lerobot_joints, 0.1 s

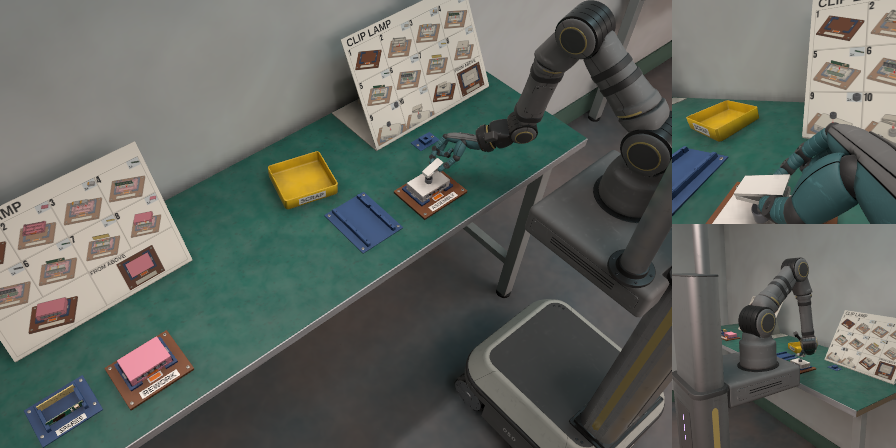R joints -12 42 -4 129 -42 -55 73, 443 190 78, 0 78 -63, 100 0 0, 8, tips 13 25 104, 14 52 105, 6 38 53. Torso joints 577. Base. Camera -326 1093 1252, 51 -39 -77, -62 -78 -1
{"j1.pos": -11.5, "j2.pos": 42.4, "j3.pos": -3.9, "j4.pos": 129.4, "j5.pos": -41.7, "j6.pos": -55.1, "j7.pos": 72.6, "grip.pos": 10, "thumb_x.pos": 12.8, "thumb_y.pos": 24.7, "thumb_z.pos": 104.1, "index_x.pos": 13.8, "index_y.pos": 52.5, "index_z.pos": 104.6, "middle_x.pos": 5.6, "middle_y.pos": 37.7, "middle_z.pos": 52.6, "t1.pos": 577.4, "forward.pos": 0.0, "left.pos": 0.0, "turn_left.pos": 0.0}

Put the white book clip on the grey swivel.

{"j1.pos": -12.4, "j2.pos": 44.0, "j3.pos": -3.1, "j4.pos": 128.4, "j5.pos": -38.9, "j6.pos": -55.1, "j7.pos": 71.3, "grip.pos": 0, "thumb_x.pos": 14.8, "thumb_y.pos": 33.7, "thumb_z.pos": 101.1, "index_x.pos": 13.8, "index_y.pos": 44.5, "index_z.pos": 102.6, "middle_x.pos": 5.6, "middle_y.pos": 37.7, "middle_z.pos": 52.5, "t1.pos": 577.4, "forward.pos": -0.1, "left.pos": -0.2, "turn_left.pos": 0.0}
